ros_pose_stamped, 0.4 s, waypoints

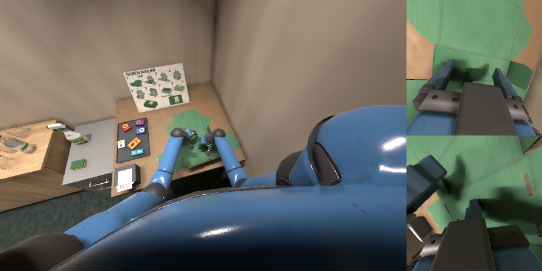R 479 -116 16, 23 45 -86, -21 -84 -49, 0. L 562 -63 41, 36 -29 -88, 5 -94 33, 94. Base. Camera 90 -19 870, 47 -15 -87, -30 -95 0
right_pose: {position: {x: 0.4788, y: -0.1161, z: 0.0161}, orientation: {x: -0.956, y: 0.132, z: -0.088, w: 0.246}}
right_gripper: {position: 0.0000}
left_pose: {position: {x: 0.5624, y: -0.0629, z: 0.0412}, orientation: {x: 0.969, y: 0.057, z: 0.178, w: 0.162}}
left_gripper: {position: 0.0940}
base: {forward: 0.0000, left: 0.0000, turn_left: 0.000}

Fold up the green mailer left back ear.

right_pose: {position: {x: 0.4755, y: -0.1151, z: 0.0026}, orientation: {x: -0.959, y: 0.131, z: -0.085, w: 0.237}}
right_gripper: {position: 0.0009}
left_pose: {position: {x: 0.5633, y: -0.0354, z: 0.0705}, orientation: {x: 0.979, y: 0.045, z: 0.176, w: 0.091}}
left_gripper: {position: 0.0540}
base: {forward: 0.0000, left: -0.0001, turn_left: 0.000}
